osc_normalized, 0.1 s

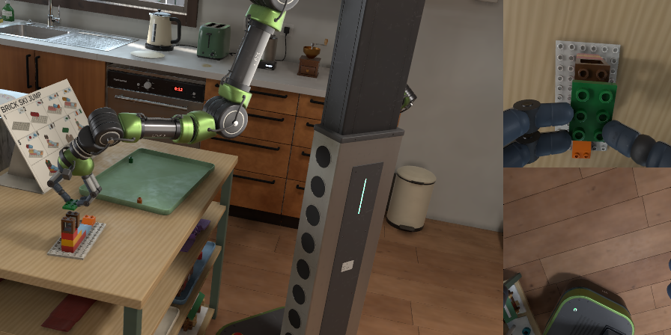R 307 -569 99, 4 -6 -100, -83 -56 0, 126, tips 0 -75 146, 12 74 147, -12 74 147. L 122 743 133, 2 4 -100, 62 78 4, 21, tips 0 20 129, 12 -18 131, -12 -18 131. Base. Camera -1173 1130 814, 75 -54 -38, -54 -83 12

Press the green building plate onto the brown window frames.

[0.000, 0.000, 0.000, 0.000, 0.000, 0.000, -1.00, 0.000, 0.000, 0.000, 0.000, 0.000, 0.000, 0.000, 0.000, 0.000, 0.000, 0.000, 0.000, 0.000, 0.000, 0.000, 0.91, 0.000, 0.000, 0.000, 0.000, 0.000, 0.000, 0.000, 0.000, 0.000, 0.000, 0.000, 0.000]
